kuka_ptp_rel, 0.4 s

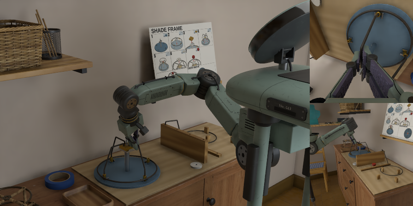R joints 14 116 -84 108 98 -109 81, 628 238 155, 34 -34 -88, -12 91 -40, 4. Torso joints 589. Camera -608 977 761, 79 -53 -29, -56 -83 1

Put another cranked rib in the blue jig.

PTP_REL {A1 -0.10, A2 -0.71, A3 -0.69, A4 0.57, A5 -0.70, A6 0.47, A7 0.56}
GRIP(0.0)
